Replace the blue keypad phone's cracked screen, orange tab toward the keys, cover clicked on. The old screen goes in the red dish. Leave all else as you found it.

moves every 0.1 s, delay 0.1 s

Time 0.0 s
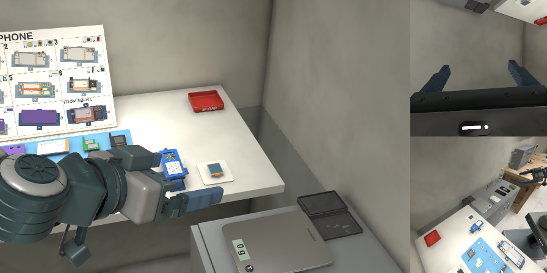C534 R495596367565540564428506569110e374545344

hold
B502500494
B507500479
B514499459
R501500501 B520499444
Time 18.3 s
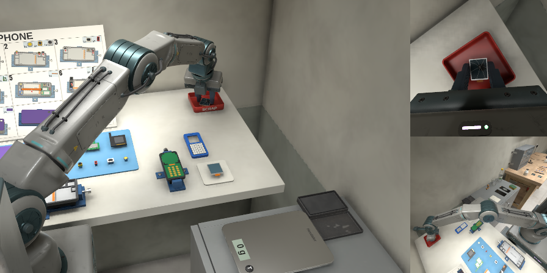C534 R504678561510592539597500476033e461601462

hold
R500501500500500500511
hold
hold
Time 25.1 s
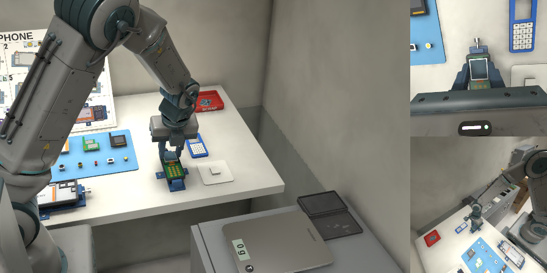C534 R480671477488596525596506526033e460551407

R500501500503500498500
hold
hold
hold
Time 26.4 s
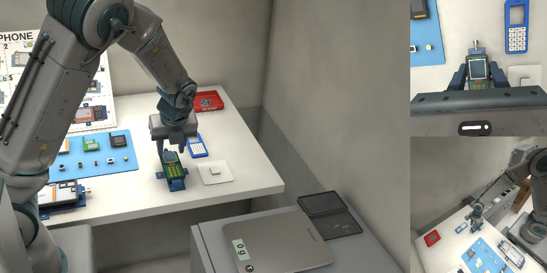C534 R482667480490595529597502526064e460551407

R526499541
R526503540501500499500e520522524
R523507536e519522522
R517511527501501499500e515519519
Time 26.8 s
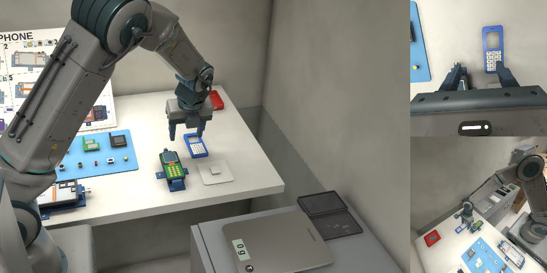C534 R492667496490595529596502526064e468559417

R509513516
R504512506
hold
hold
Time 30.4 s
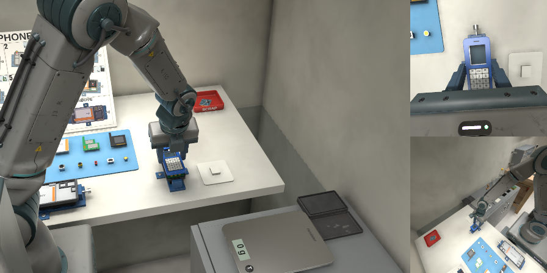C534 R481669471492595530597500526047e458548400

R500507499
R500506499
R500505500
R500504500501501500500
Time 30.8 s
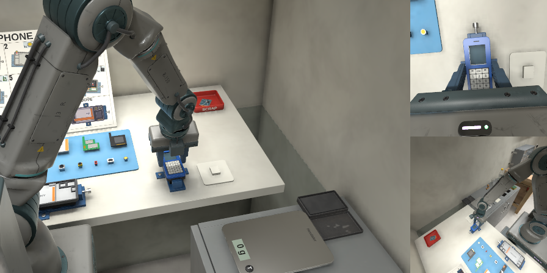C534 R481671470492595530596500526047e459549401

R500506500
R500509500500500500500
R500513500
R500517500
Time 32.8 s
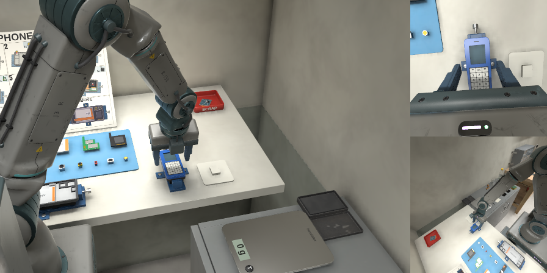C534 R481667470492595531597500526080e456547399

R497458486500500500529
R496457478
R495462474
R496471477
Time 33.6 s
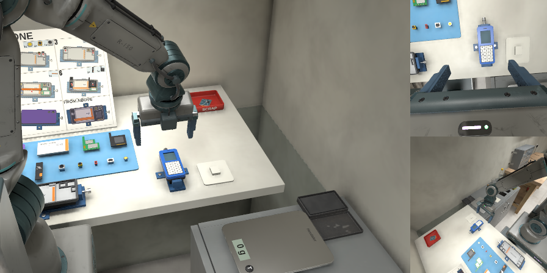C534 R478644457492595531597500526109e429538390

hold
hold
hold
hold
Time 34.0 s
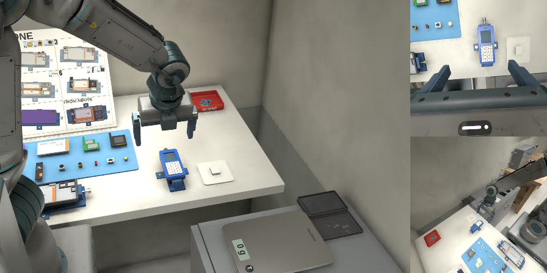C534 R478644457492595531597500526109e429538390

hold
hold
hold
hold
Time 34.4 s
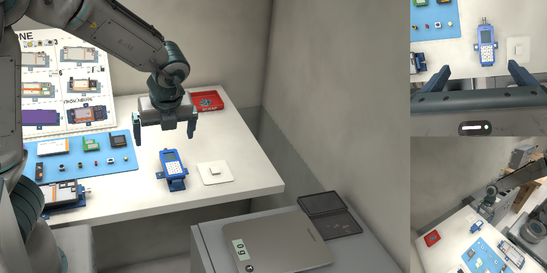C534 R479644457492595531597500526109e429538390

hold
hold
hold
hold
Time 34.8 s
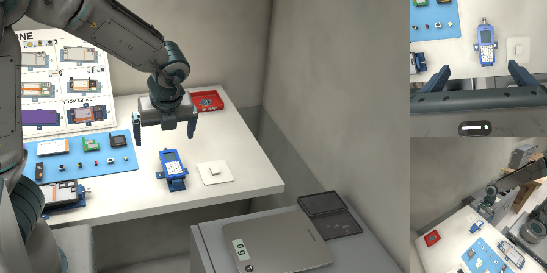C534 R479644457492595531597500526109e429538390

done
